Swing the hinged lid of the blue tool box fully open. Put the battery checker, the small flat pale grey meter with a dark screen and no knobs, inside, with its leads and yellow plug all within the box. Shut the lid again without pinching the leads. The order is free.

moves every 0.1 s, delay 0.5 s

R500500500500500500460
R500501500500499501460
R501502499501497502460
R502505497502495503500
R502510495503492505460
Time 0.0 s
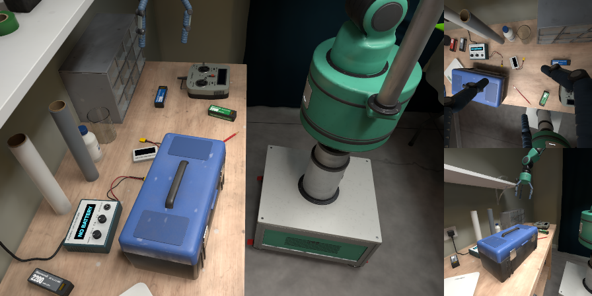C548 R457612448485596478436507577128e576474479

R501515493504488507476
R500518491506485508500
R498521490506485508500
R495523489506485508500
R493525489507484507500
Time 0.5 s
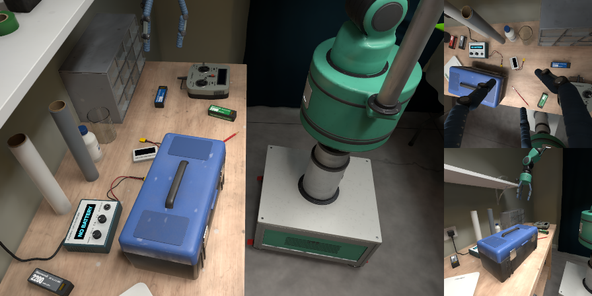C548 R457615447482596479431502572083e577474479

R491527488507484506500
R489529487507484506500
R487531487507483505500
R485532485507483504500
R484534485507483502500
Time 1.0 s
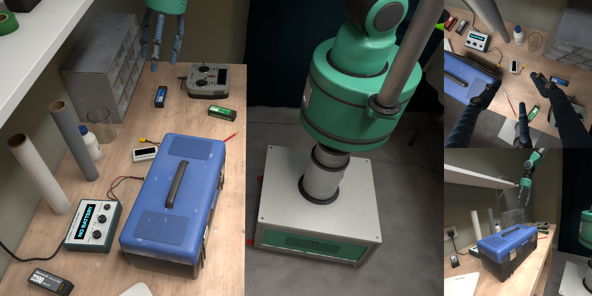C548 R456625442474595483416486552077e575476477

R484536484506483501500
R484537483506483501500
R484539483506483500500
R485541483506484499500
R487540485504486499500
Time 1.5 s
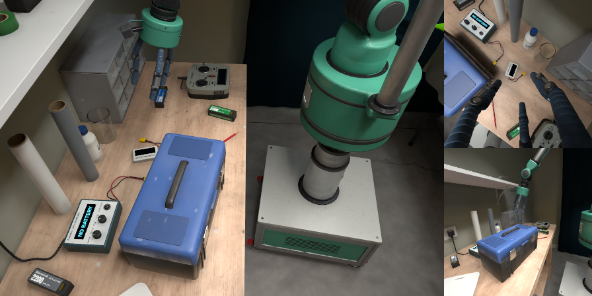C548 R448643434471595488405473517077e558484469

R490537487503489499500
R493528492502493499500
R496520496
R499510499
hold
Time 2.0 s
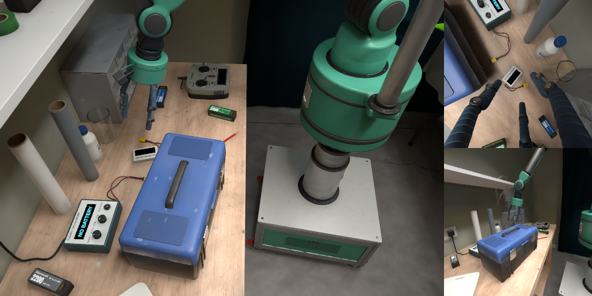C548 R441662426476597491404474487077e542494461

hold
R500499500
hold
hold
R499505500
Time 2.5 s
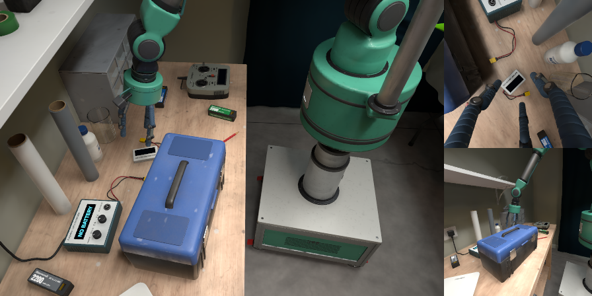C548 R438674423478597491405476478077e531503456

R499512499
R498522499
R497528499
R497530499
R497526499
R498520499
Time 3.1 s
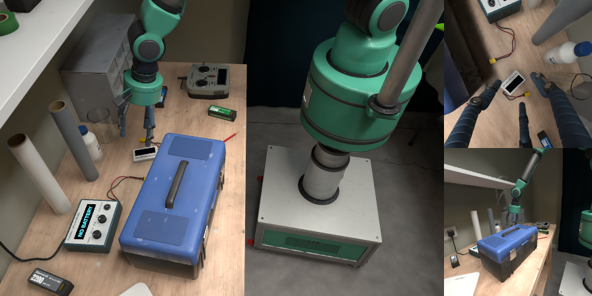C548 R438674423477597491405476479077e531504456

R498516499
R499511500
R499506500
R499503500
hold
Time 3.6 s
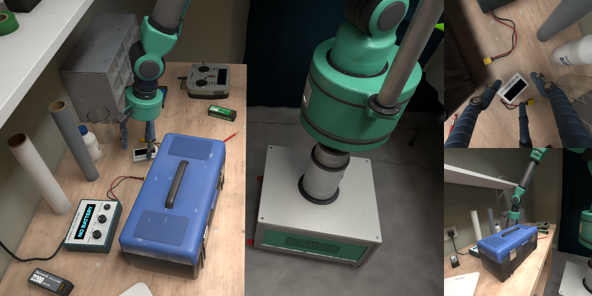C548 R436689422478597491405476479077e522513453

hold
R500500500500500500474
hold
hold
hold
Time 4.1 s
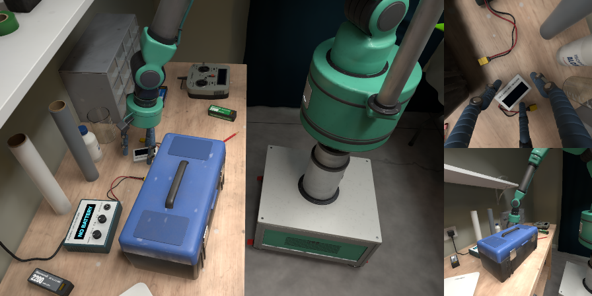C548 R436694422477597491405476479077e520516452

hold
hold
hold
hold
hold
hold
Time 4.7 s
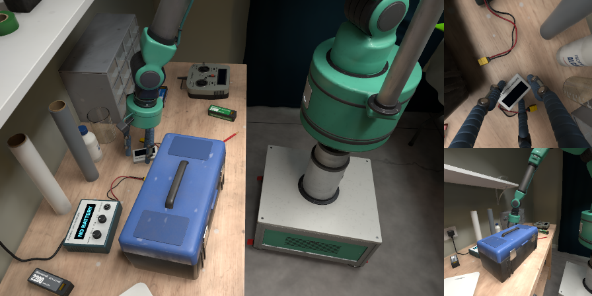C548 R436694422477597491405476479060e520516452

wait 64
R501498500
R501494500
R502489501
R503481503
R506474506
R512472513
R518475520
R523481527
R525485531
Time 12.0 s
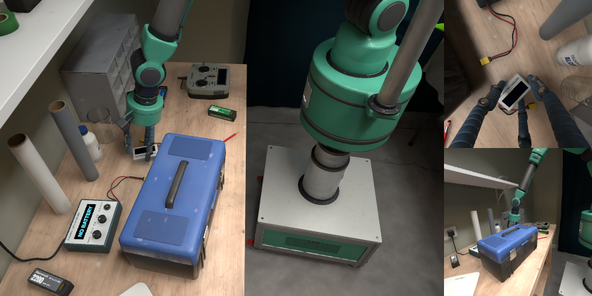C548 R437690422477597491405476479060e522513453

R527488534
R527489534
R525490531
R521492526
R515494519
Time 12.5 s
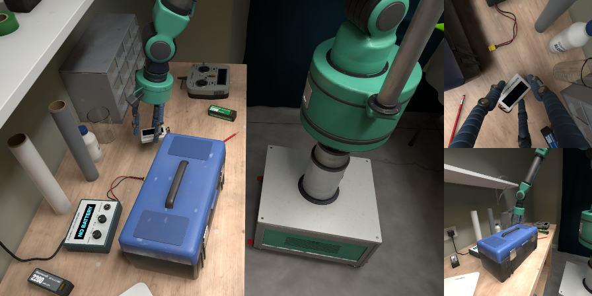C548 R446678433477597490405475479060e534502461

R509496512
R504498506
hold
hold
hold
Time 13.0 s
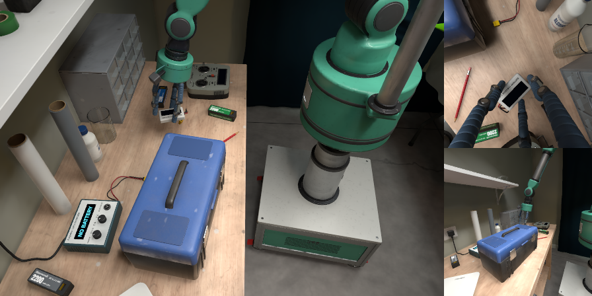C548 R458673448477597490405475479060e543495470

hold
hold
hold
hold
hold
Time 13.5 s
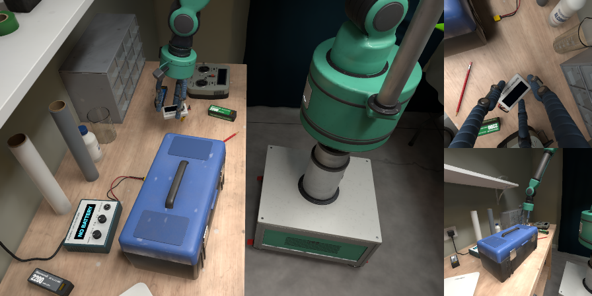C548 R459673450477597491405476479060e544494471

hold
hold
hold
hold
hold
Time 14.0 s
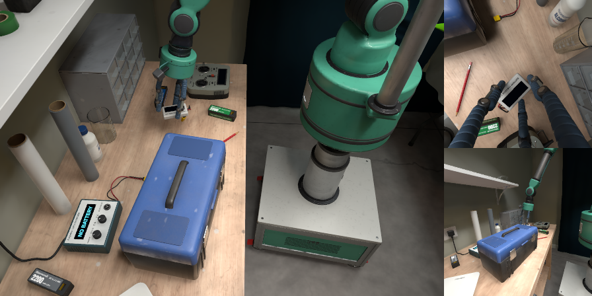C548 R459673450477597491405476479060e544494471

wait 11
R498505498
R495513496
R490524492
R487532489
R488533490
R490529492
R495521495
R498516498
R500509500
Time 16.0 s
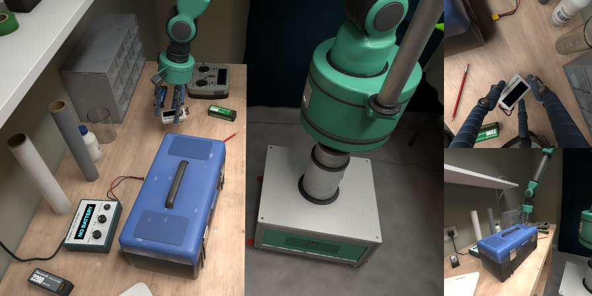C548 R456680448478597491405477479060e536500468

R499505500
hold
hold
R501500500
hold
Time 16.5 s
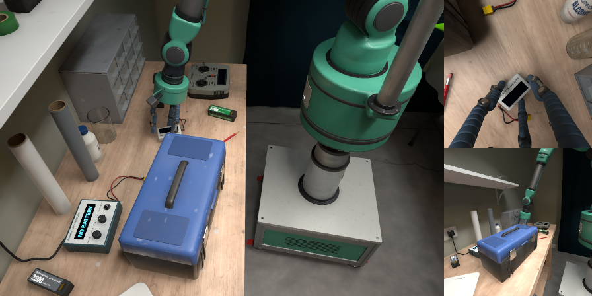C548 R453692445478597491405476479060e528508465

hold
hold
hold
R500500500500500500512
hold
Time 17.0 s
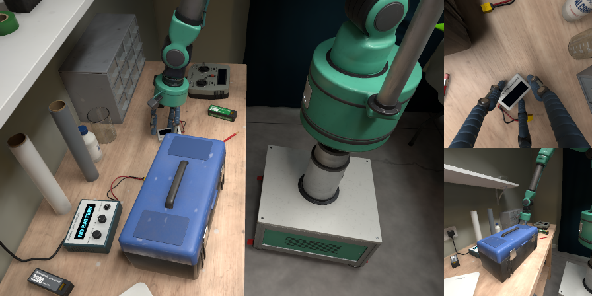C548 R452694445478597491405476479060e527509465

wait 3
R500499500
hold
hold
R500499500
R501494501
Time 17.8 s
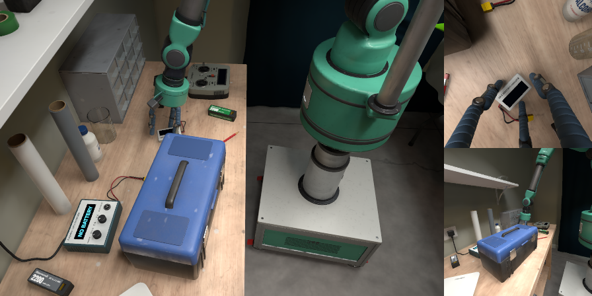C548 R453694445478597491405476479072e527509465

R502487501
R505477500500499501500
R509470499
R518466497500498503500
R527468494500497504500
R537473490500496506500
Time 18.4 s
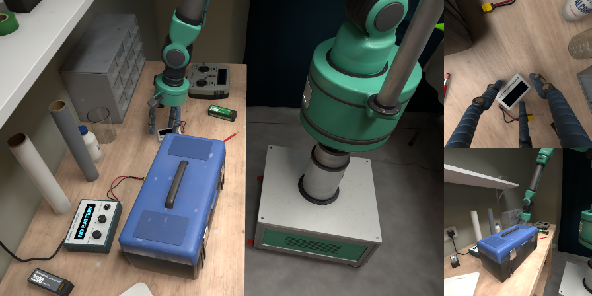C548 R453693445478597491405476479072e528508465

R543479486500495508500
R545482483500494510500
R544481481501492512540
R542482478502491513540
R539483475502490513540
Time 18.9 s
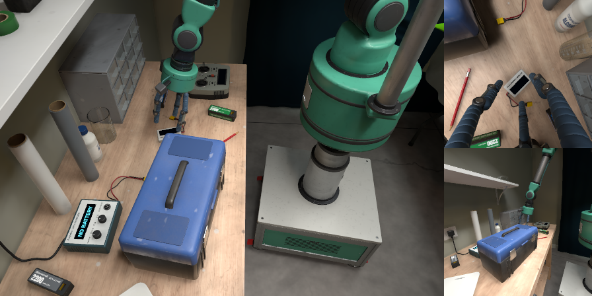C548 R460678444473596490407472476072e542497467

R535483474502489513540
R531485473503489513540
R525487471504489514523
R521488470504489514500
R517489468505489514500
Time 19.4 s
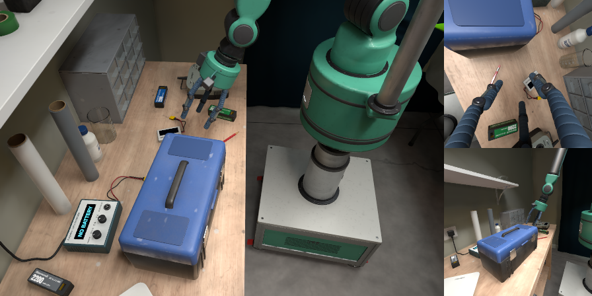C548 R483668435456589487418454464072e563485464

R514490467505489513500
R511492465505490513500
R508493464506490514500
R506495461507491515500
R503497459507492515500
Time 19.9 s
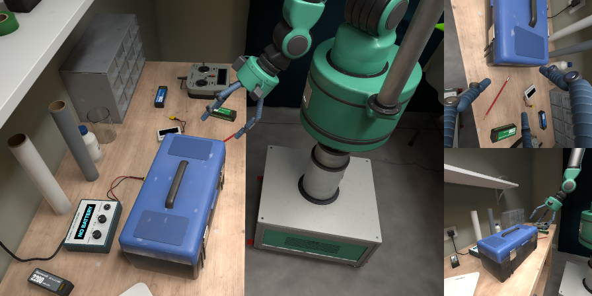C548 R499660420437576482441439447128e577482458

R500498457506494516500
R497498455507495516500
R495500454507496516500
R494501452506497517500
R493505453506499516500
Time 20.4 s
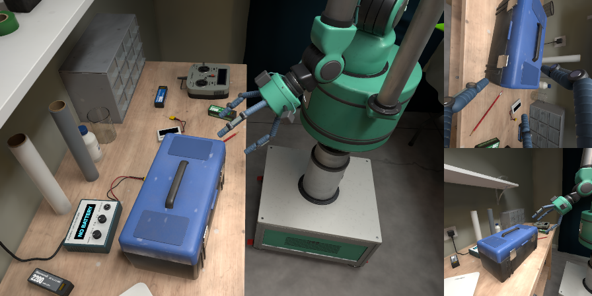C548 R505656402423560478469435431128e579487442

R491507458505500514500
R491510468503500511500
R492512479502500508500
R494511490
R496508497500500502500
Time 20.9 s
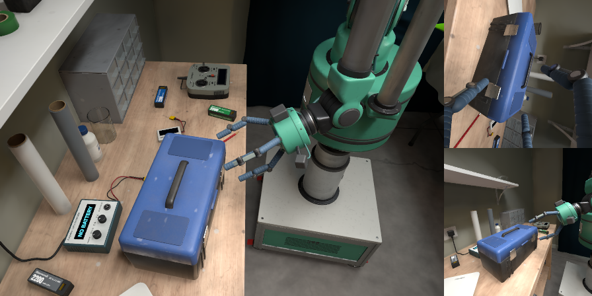C548 R503655375409536478495440420128e579505410

R498503500
hold
hold
R500500500
Re501501508
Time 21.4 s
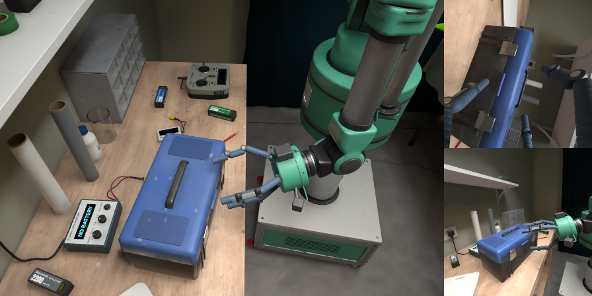C548 R499661362405523481503444417128e577517397

R497501501
R494502502
R489505502
R486505502
R487504503
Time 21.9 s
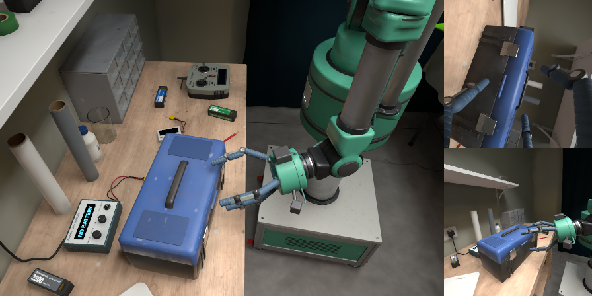C548 R499662362404522481503444417128e577519396

R489503502
R493501501
R496497501
R498476501
R499457501
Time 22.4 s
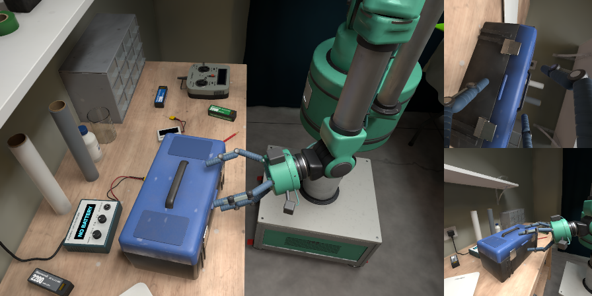C548 R494663363404522481503444417128e572521397

R500465500
R500486500
hold
hold
hold
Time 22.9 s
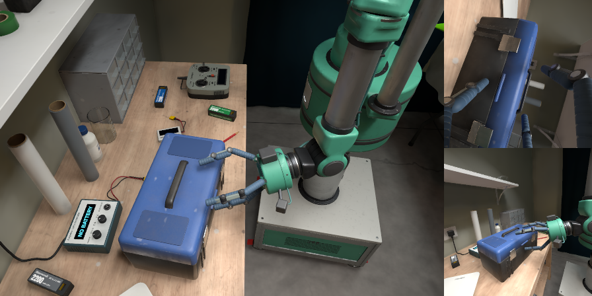C548 R491661363404522481504444417128e572518400

R498496500499500497500
R495491501499500494500
R491484502498500490500
R488480502497500487500
R485476503496499484500
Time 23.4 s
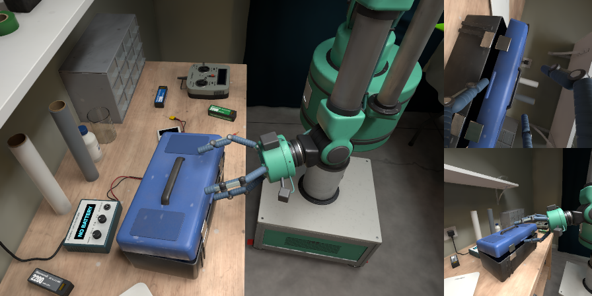C548 R491652363404522481503444417128e574511405

R482476504496499483500
R480477504496499482500
R479479505496499482500
R478481505495498483500
R476482505494498483500
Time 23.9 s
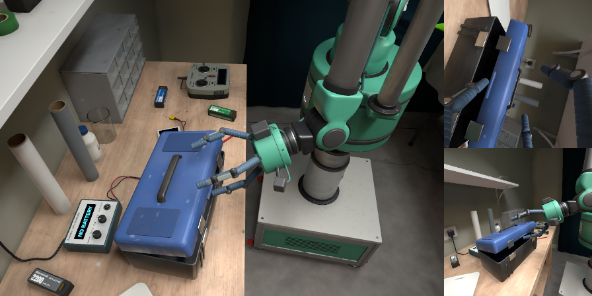C548 R487645364409537479494441419128e576496422

R475484505494498484500
R474485505494498484500
R474489505493498484500
R473489505492497484500
R473493505492497485500
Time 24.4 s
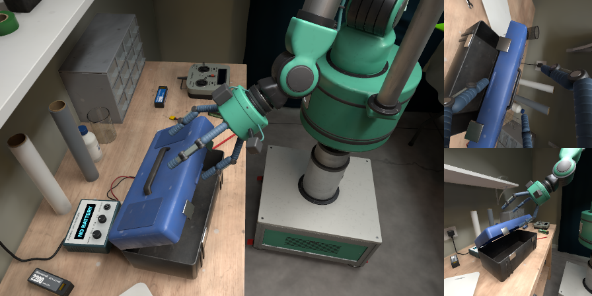C548 R477635366424560474479440423128e577484441

R472494505492497486500
R473497505491498486500
R473498506490498486500
R474500505490498487500
R476501504491498489500
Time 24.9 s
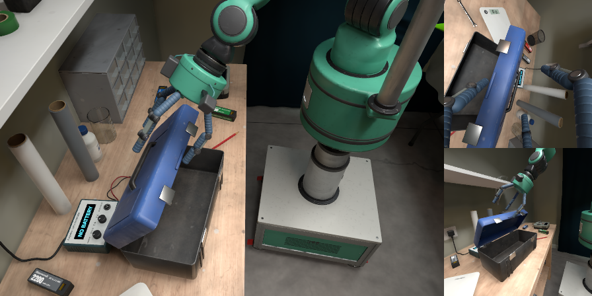C548 R464628369447576462463439429128e572480453

R482501503493499492500
R488501502495499496500
R495501501498500499500
hold
hold
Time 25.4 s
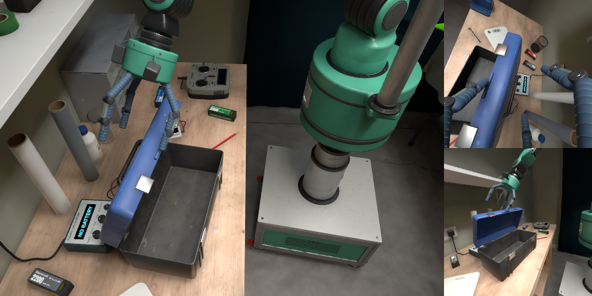C548 R450625371471579447450440438128e558484457

hold
R499500500500500498500
R498499500500500497500
hold
R500498500
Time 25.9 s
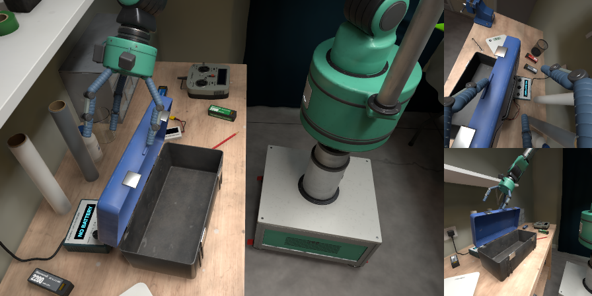C548 R444625372478577440445439442128e551488457

hold
hold
hold
hold
hold
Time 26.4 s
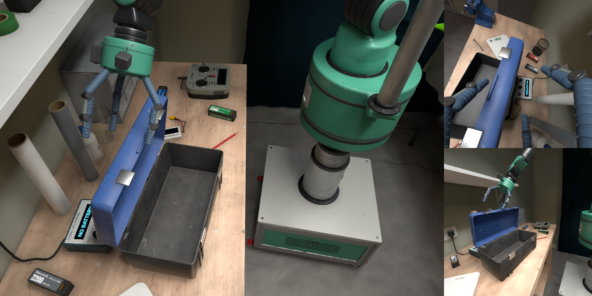C548 R444625372480578440443441442128e549488457

hold
R500499500
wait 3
R498501500500500501500
R495503502500500503500
R490505503499500503500
R486506503
R487507503
R491505502
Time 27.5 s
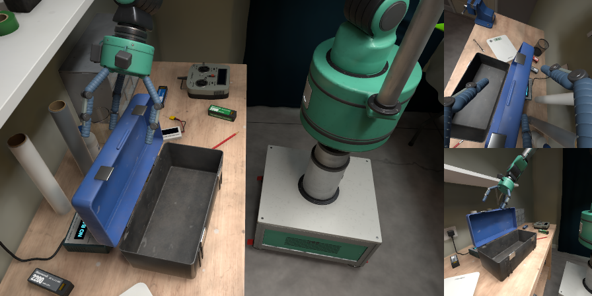C548 R444625372480578440444441442128e550488457

R495503501499500500500
R495503500
R496503500
R497502501
R496501502
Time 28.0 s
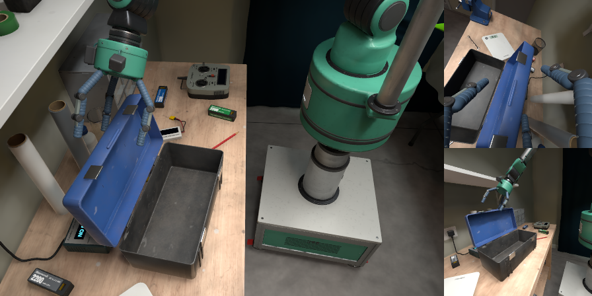C548 R438628373478576439446439442128e545491457

R496502501
R494503501
R493505502
R494504502
R496503500
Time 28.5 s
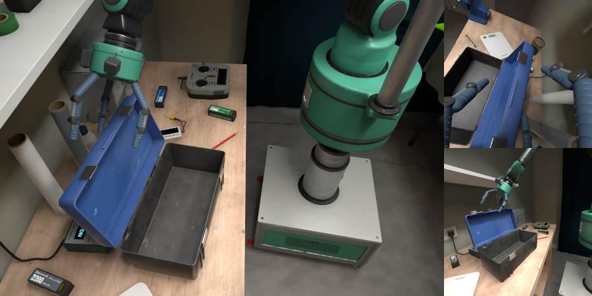C548 R436629374478576439446438443128e543492457

hold
hold
hold
R501496504500500502500
R502491508501500504500
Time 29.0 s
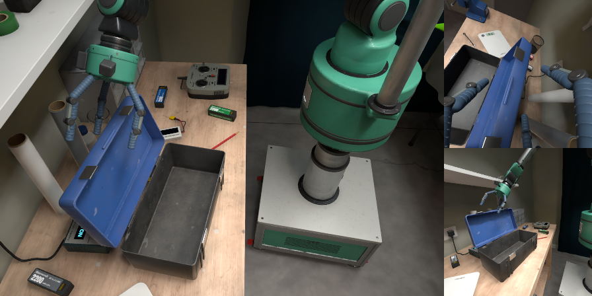C548 R433631374478576439446438443128e541494456

R505484515502501507500
R506480522503502509460
R510478532503503509460
R512478539503504507460
R515483545504505505500
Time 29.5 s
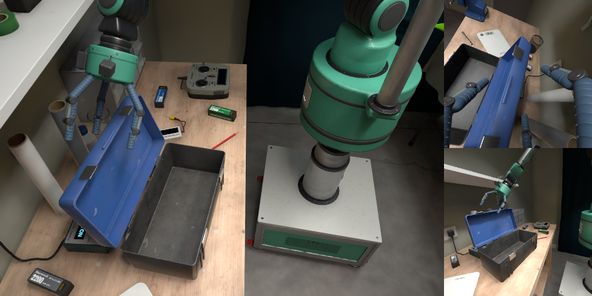C548 R432631375476576439447437443128e541494457

R516488548504506503460
R516494550504508501468
R516499551504509500500
R515507550505510499500
R515514548505511498500
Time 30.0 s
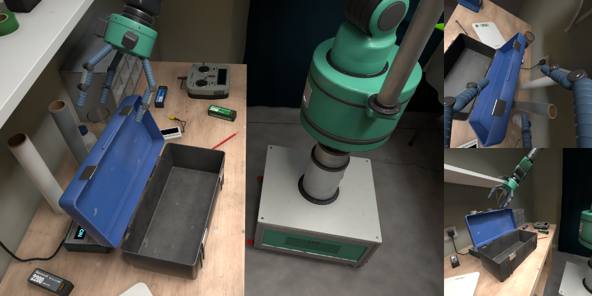C548 R437620391463574444454433442120e556485464

R513524545505512497500
R512531541504513496500
R510539536504513495500
R509544531504513494500
R508549525505513492500
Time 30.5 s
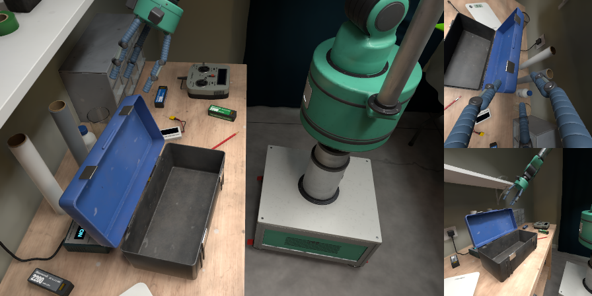C548 R446620420453577457445436446078e573479475

R506548520504513492500
R504539513503511493500
R505527507503508494500
R504521504502506494500
R503521504502505494500
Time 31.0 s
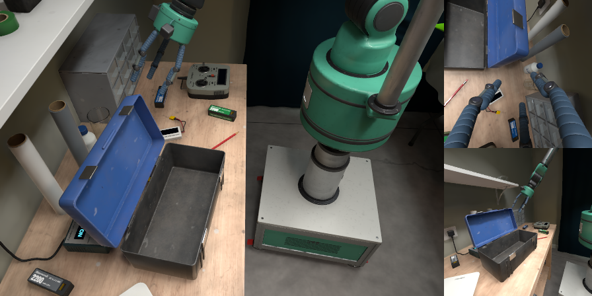C548 R451640438452584473428445457078e567481475

R503519505502505495500
R502517503502505496500
R502515502501504496500
R503513502501504495500
R502513502502504495500
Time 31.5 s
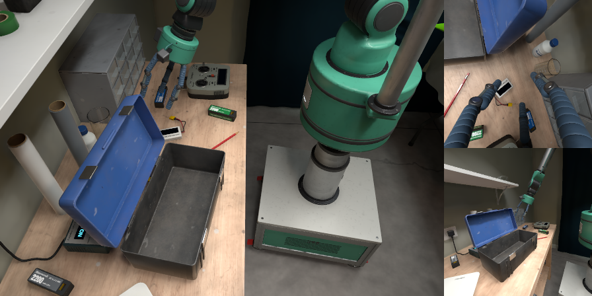C548 R453655442459589483417455466078e554482471

R502513502502504495500
R503517503502505495500
R503524503502506494500
R501522502501504495500
R501516501501502497500
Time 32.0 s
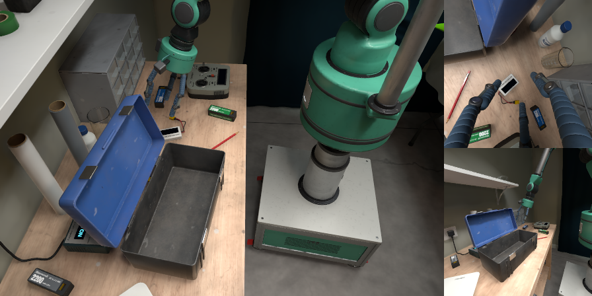C548 R454664444466593488411464472078e543485468

R499508500
hold
hold
hold
R500505500
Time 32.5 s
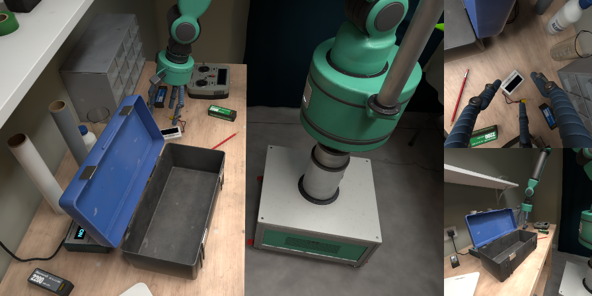C548 R455674445474596493406473478078e534491465

R499512500
R498520499500499500500
R497526498
R497527499
R496523499
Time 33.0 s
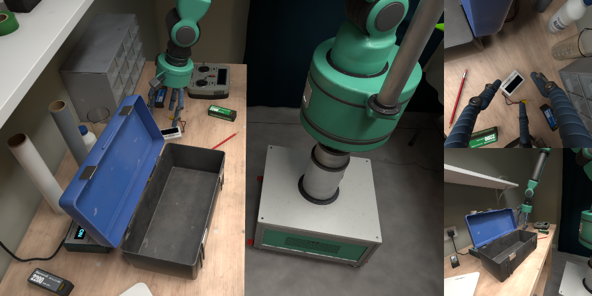C548 R455675445473596493406473478078e533492465

R498519499
R498516499
R499511500
R499506500
hold
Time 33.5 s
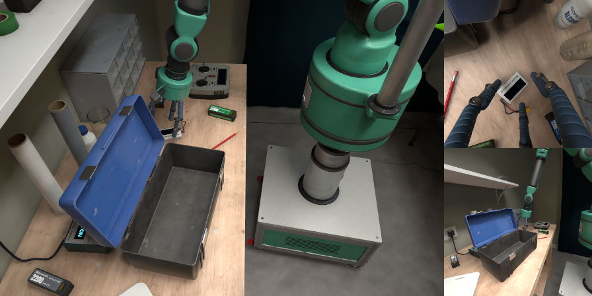C548 R453687444474596493407473477078e525499462

hold
R500499500500499500473
hold
R500500500
hold
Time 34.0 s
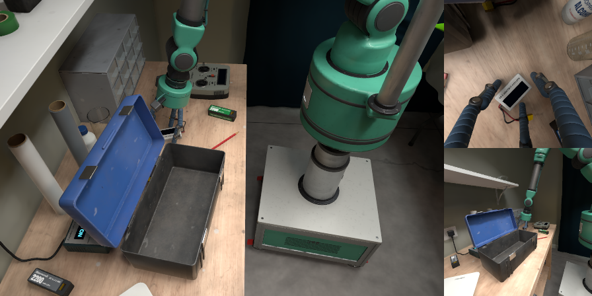C548 R453694444474596493407473477078e519504461

hold
hold
hold
hold
hold
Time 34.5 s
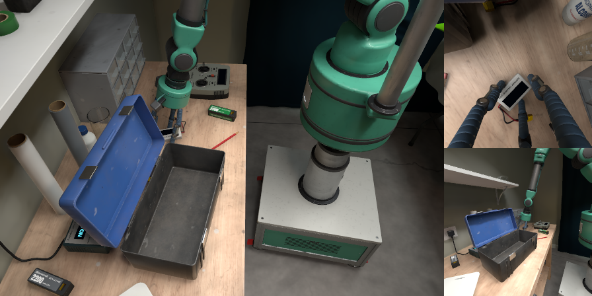C548 R453694444474596493407473476060e519504461

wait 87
R501494500
R502486500
R504474500
R506465499
R511457494501499500500
R516455488502497499500
R519456481502495499500
R522458475502494499500
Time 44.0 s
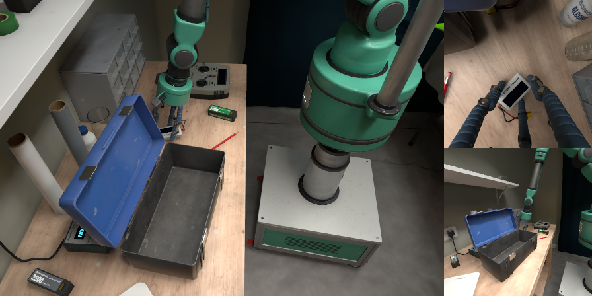C548 R454688444473596493407472476060e523500462

R522459471502493499500
R521460468502492498500
R518461466502491498500
R516462463501490498500
R513465459501490498500
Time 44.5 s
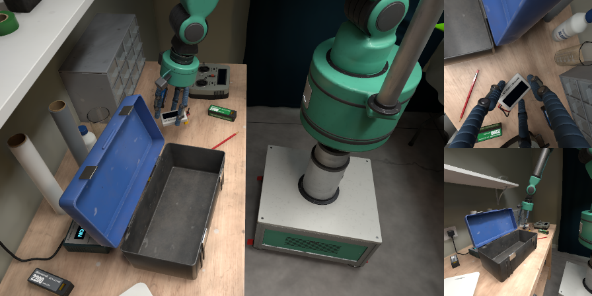C548 R461668438474596494408473471060e540488463

R509469456500489498500
R505474452499489499500
R503482450498489499500
R501492446498489499500
R499500444497489499500
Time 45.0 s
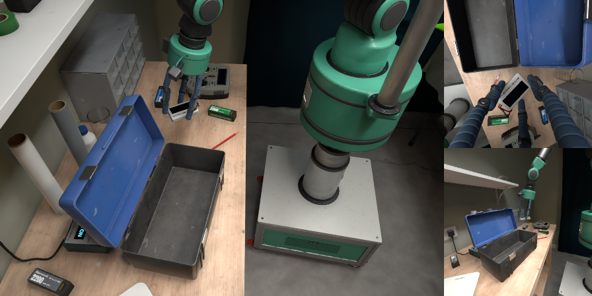C548 R471645418476597494414476454060e564477461

R498507445497490500500
R499512447496491500500
R499516451496492500500
R499516459497494500500
R499512471497496500500
